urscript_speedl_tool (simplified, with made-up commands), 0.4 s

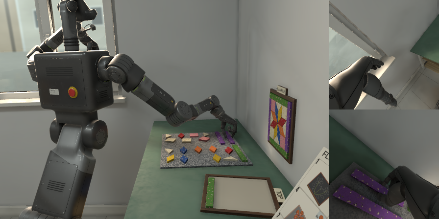R 342 502 1416, 0 100 0, 100 0 -1, 11, tips 15 27 124, 15 63 126, 7 44 72, -10 41 64, -22 39 58. L -428 49 1611, 0 100 0, -39 0 -92, 96, tips 15 12 123, 21 -106 124, 4 -106 125, -13 -107 122, -28 -104 102. Base. Camera 527, -1 23 97, 100 4 0

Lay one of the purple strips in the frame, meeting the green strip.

right: speedl(in_tool([-0.052, -0.009, -0.054, 0.00, 0.00, 0.15]), a=5)
right: rq_move(255)
right: set_thumb([0.000, 0.000, 0.000])
right: set_index([0.000, 0.000, 0.000])
right: set_middle([0.000, 0.000, 0.000])
right: set_ring([0.000, 0.000, 0.000])
right: set_little([0.000, 0.000, 0.000])
left: speedl(in_tool([0.000, -0.001, 0.000, 0.00, 0.00, 0.00]), a=5)
left: rq_move(0)
left: set_thumb([0.000, 0.000, 0.000])
left: set_index([0.000, 0.000, 0.000])
left: set_middle([0.000, 0.000, 0.000])
left: set_ring([0.000, 0.000, 0.000])
left: set_little([0.000, 0.000, 0.000])
set_base([0.000, 0.000, 0.000])
